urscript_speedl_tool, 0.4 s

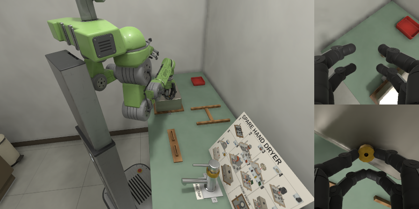R 37 679 1038, 0 100 0, 78 0 62, 19, tips 18 -17 146, 18 17 146, -18 4 143, -18 -6 143. L -61 489 1403, 44 71 55, 79 0 -62, 34, tips 19 25 146, 18 -25 146, -18 -25 146, -18 25 147. Base. Camera 807, -5 58 82, 100 8 0

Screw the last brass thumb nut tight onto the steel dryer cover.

speedl(in_tool([0.015, -0.036, 0.000, 0.00, 0.01, 2.22]), a=5) # right
rq_move(246) # right
set_thumb([0.000, 0.000, 0.000]) # right
set_index([0.000, 0.000, 0.000]) # right
set_middle([0.000, 0.000, 0.000]) # right
set_ring([0.000, 0.000, 0.000]) # right
speedl(in_tool([0.000, 0.000, 0.000, 0.00, 0.00, 0.00]), a=5) # left
rq_move(187) # left
set_thumb([0.000, 0.000, 0.000]) # left
set_index([0.000, 0.000, 0.000]) # left
set_middle([0.000, 0.000, 0.000]) # left
set_ring([0.000, 0.000, 0.000]) # left
set_base([0.000, 0.000, 0.000])
